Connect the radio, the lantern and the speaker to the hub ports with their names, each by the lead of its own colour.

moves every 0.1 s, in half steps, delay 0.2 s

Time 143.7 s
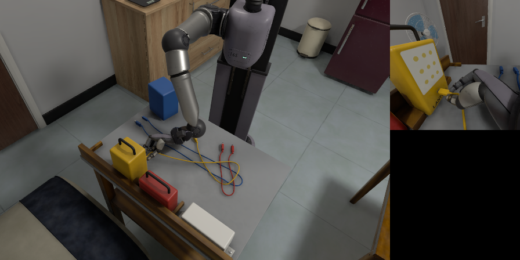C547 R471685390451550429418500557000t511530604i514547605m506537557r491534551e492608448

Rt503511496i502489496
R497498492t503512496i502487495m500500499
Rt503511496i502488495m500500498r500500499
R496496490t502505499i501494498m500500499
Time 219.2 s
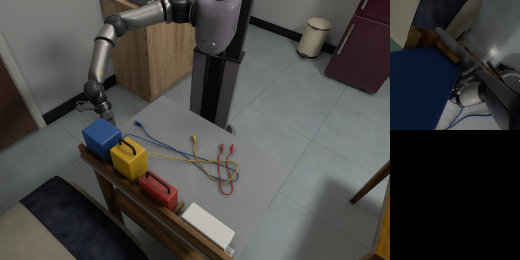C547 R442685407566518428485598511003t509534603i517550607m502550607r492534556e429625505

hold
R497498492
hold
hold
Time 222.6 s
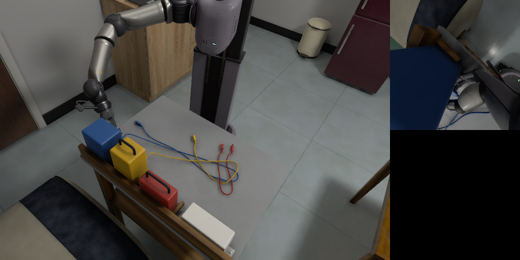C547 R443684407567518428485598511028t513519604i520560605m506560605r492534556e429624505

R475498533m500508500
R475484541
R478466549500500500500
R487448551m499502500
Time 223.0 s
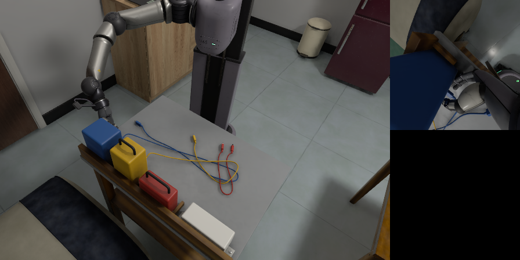C547 R439683410567518428485598511030t513519604i520560605m506563606r492534556e428624507

R494438548m499495500
R499448539m499493500
Rm500494500
R502488510
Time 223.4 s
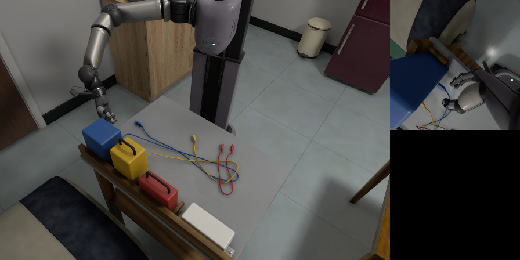C547 R437675418567518428485598511031t513519604i520560605m505564606r492534556e424620517

hold
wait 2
Rt500499501i500501501m500499499
Rt500493502i499508502m499492495
Rt500483501i497518501m499480480
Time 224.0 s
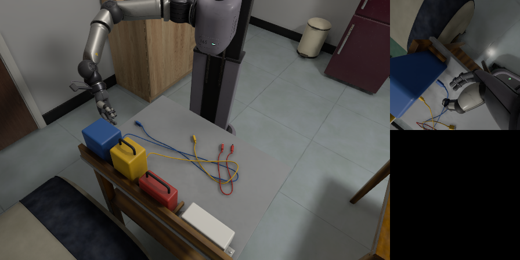C547 R437673420567518428485598511029t513519604i520560605m505560605r492534556e424618520

Rt500476499i496524498m499480469
Rt500478497i495520496m502488469
Ri495511497m501496481
Ri497504499m500498491
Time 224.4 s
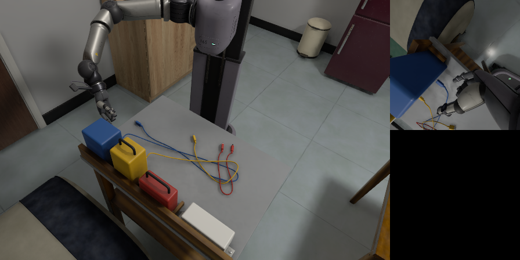C547 R437673420567518428485598511049t512498605i517582606m505538579r492534556e424618520

Rm500499495
Rm500500496
R504496501497506509500t500513502i500492502
R510490500494516523500t500517502i500488502e495474517
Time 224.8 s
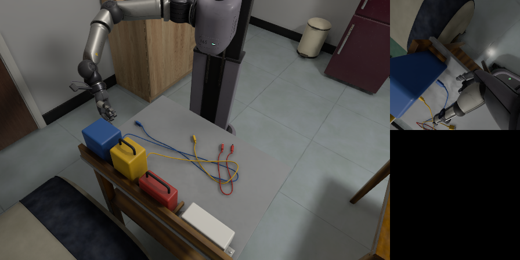C547 R437673420567518428485598511060t512489603i513589604m505536564r492534556e424618520

R516484501490524536500t500515501i500488501
R522480500489526542500t500510500i500489500e500438512
R526482499489528542500t500510499i500490499e505428495
R524484500491528542500t500513500i500490500e511422482
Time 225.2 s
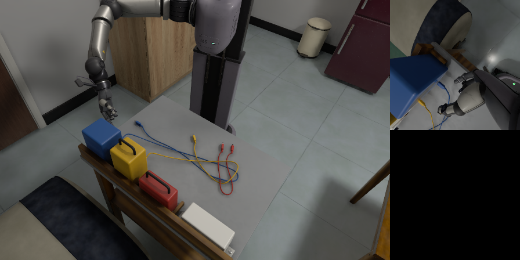C547 R438672420558525422472596510038t512506605i513576606m505536562r492534556e423615523

R524486500493528544500t500511500i500488500
R522490500496528545500t500509500i500488500
R524490498496532549500t500500499i500497500
R527492493496538558500t501512497i501487497m500500499r500500498
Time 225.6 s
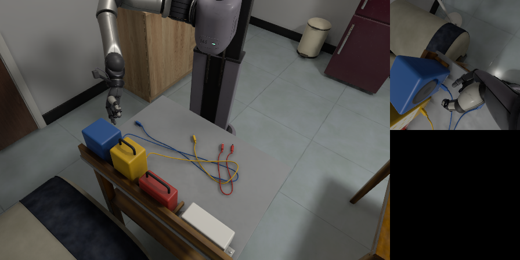C547 R441670420538533414451586512018t512519605i513562606m505536562r492534556e424603521

R531492493499542565500t500503500i500496500m500500501r500500499
R535494492504544570500m500500501r500500501
R535502492508546572500t500504499i500495499m500501500r500500501
R537512492514546571500t500498500i499500500
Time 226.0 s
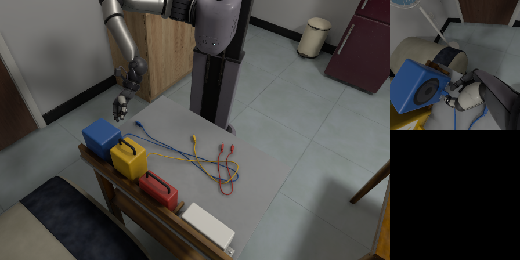C547 R444670419506540409429566524007t513525604i513553605m505536562r492534555e427602511

R535526490518546568500t500499500
R530536489521542561500t500498501
R522544486521536549500m500499500
R511542482516524532500i500501500
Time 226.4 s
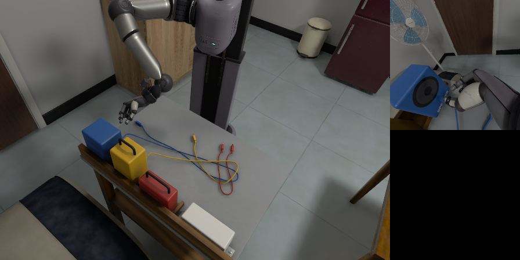C547 R448672418466542416418531548008t513525604i513553605m505537562r492534556e441602487

R501536482509514519500
hold
hold
R500502500
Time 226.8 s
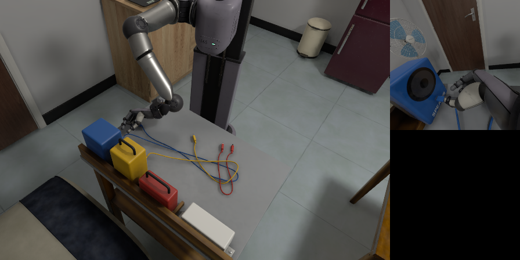C547 R449679415447541425422511561008t513524604i513554605m505536562r492534556e455612475

hold
hold
R499504494500500502500
R496510489503500504500
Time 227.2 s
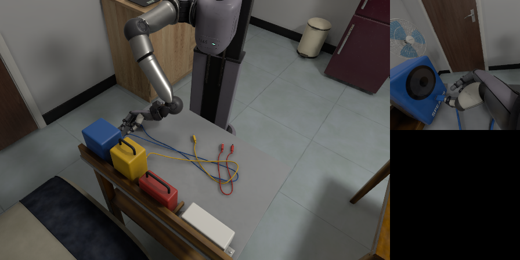C547 R449680415447540426422510561008t513525604i513554605m505536562r492534556e456613474

R495518485
R496520487503500504500
R497522492
R499520496
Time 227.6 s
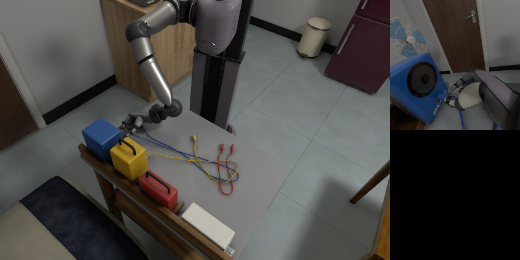C547 R448682413446540426422508562008t513525604i513554605m505536562r492534556e457615473

hold
hold
R502500502
hold
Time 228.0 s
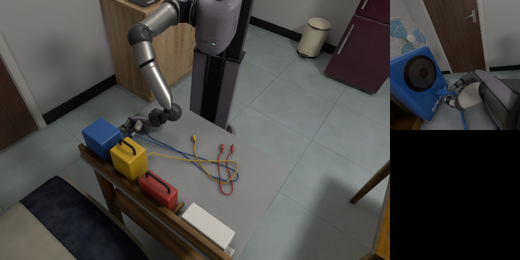C547 R447685412446540426422507562008t513525604i513554605m505536562r492534556e459618472

hold
Rt500505500i500496500
hold
Rt500505500i501496500
Rt500501500i500498500
Rt501509497i502491497m500500499r500500499
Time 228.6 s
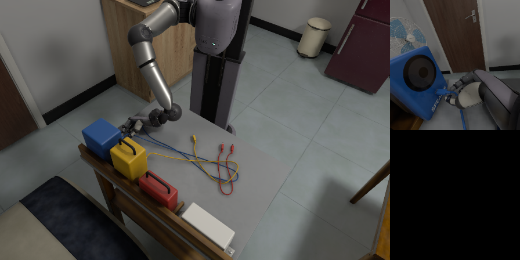C547 R448686412446540426422507562002t513528604i513551605m505536562r492534556e459618472

Rt500502500i500497500m500500501r500500499
Rt501511496i502490496m500500499
Rt502524489i504477488m500500498r500500498
Rt504532482i506470481m500500497
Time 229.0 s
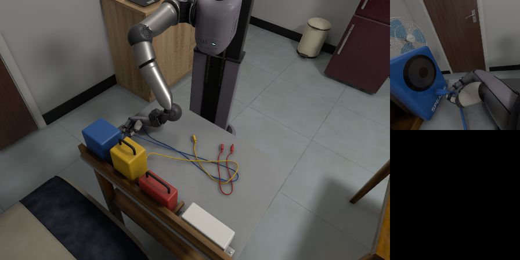C547 R448686412446540426422507562000t513532604i514547605m505536562r492534555e459618472

Rt504529484i506472483m500500497r500500498
Rt503527485i505473484m500500497r500500498
Rt503524488i505475487r500500498
Rt502522490i504478489m500500497r500500498
Rt502520491i504480490r500500498
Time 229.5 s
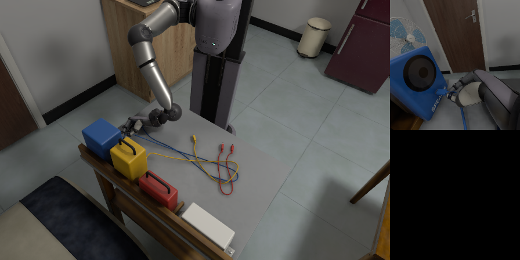C547 R447686412446540426422507562000t513534603i514546605m505536558r492534552e459618472

Rt501517493i503483492m500500497r500500498
Rt501513495i502486494r500501498
R500498500t501511496i502488496m500501498r500501498
Rt501510496i502490496
Rt501509497m500501499r500501499
Rt500508497i501492497
Rr500501499
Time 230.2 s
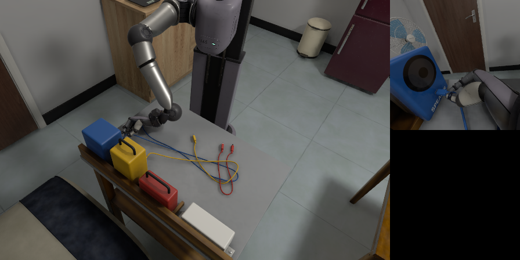C547 R448686412446540426422507562000t513533604i514546605m505537553r492535548e459618472

Rt501510497i502490497
R500500498i502489496
hold
R499500496t500509497i501491497
R497500494t500506498i501494498
R497500492t500504499i500495499m500500501r500500501
R495500493t501503499i501496499m500499502r500499502
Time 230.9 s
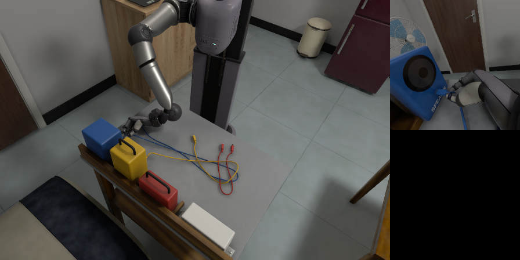C547 R447686412446540426422507562000t513533604i514546605m505538553r492536547e459618472

R497498492i500497499m500499503r500499503
Rt501502500m500499504r500499503
R499498496m500500504r500499503
Rt501502500i500497499r500499503
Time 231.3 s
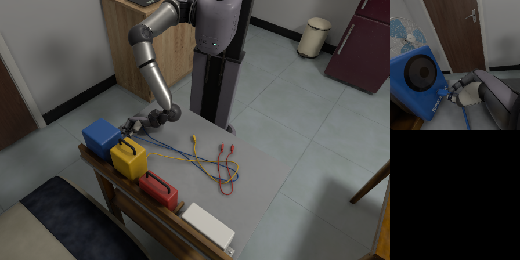C547 R447686411446540426422507562000t512533604i513547606m505537555r492535549e459618472

Rm500500502
Rt501501500i500498500m500500502r500500502
hold
hold
R497500496m500500501r500500501
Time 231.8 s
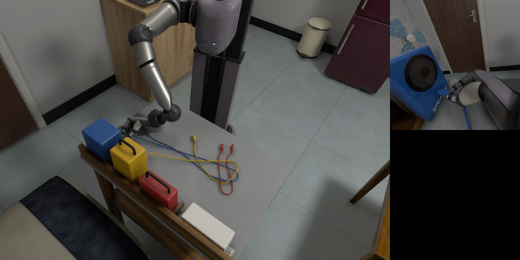C547 R447686411446541426422507562000t511532605i513547606m505537560r492534553e459618472

hold
R495500497
R495498495
R495498495
R495498495
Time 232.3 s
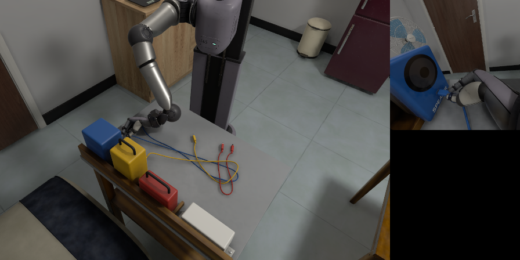C547 R447686411446541426422507562000t511532605i513547606m505537561r492534554e459618472

hold
hold
Rt502501500
hold
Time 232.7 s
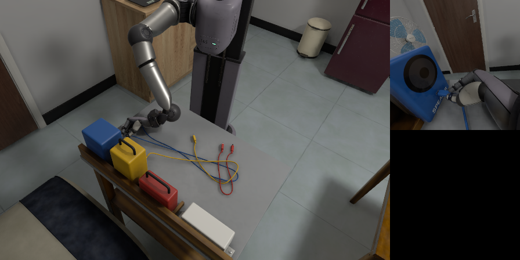C547 R446686411446541426422507562000t511532605i513547606m505537561r492534554e459618472

hold
R495498493
hold
R494498491
R494498491
R494498491
hold
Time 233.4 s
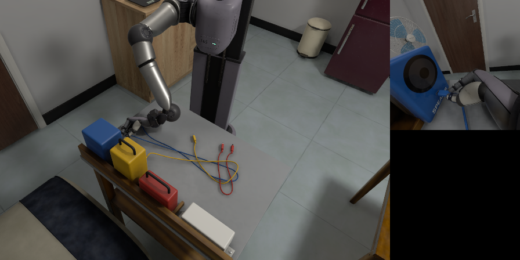C547 R446686411446541426422507562000t511532605i513547606m505537561r492534554e459618472

hold
R494498491
hold
R492500489
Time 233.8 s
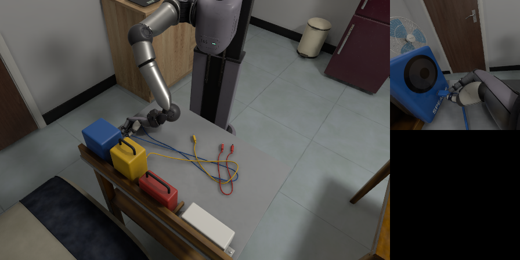C547 R446686411446541426422507562000t510533605i513547606m505537561r492534554e459618472

hold
R492500487
hold
hold
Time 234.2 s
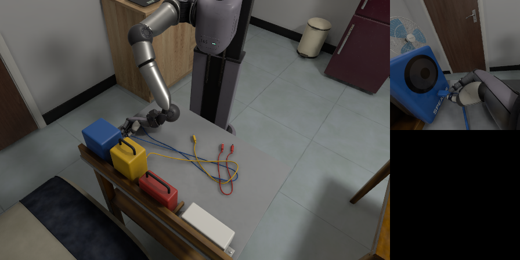C547 R446686411446541426422507562000t510533605i513548606m505537561r492534554e459618472

hold
R494500489
R492500487
hold
R491500485
hold
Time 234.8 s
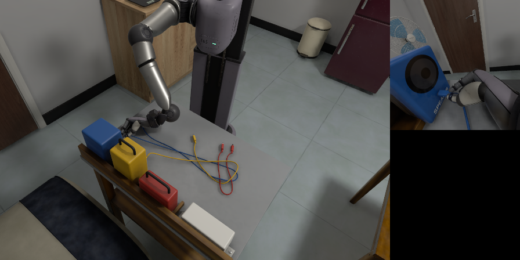C547 R446685411446541426422507562000t510533605i513548606m505537561r492534554e459618472

R489500486
R489500486
hold
hold
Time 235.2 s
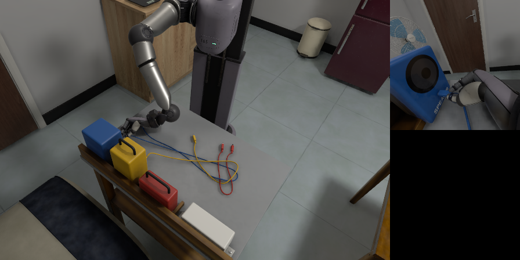C547 R446685410446541427422507562000t510533605i513548606m505537561r492534554e459618472

hold
hold
R491500483
hold
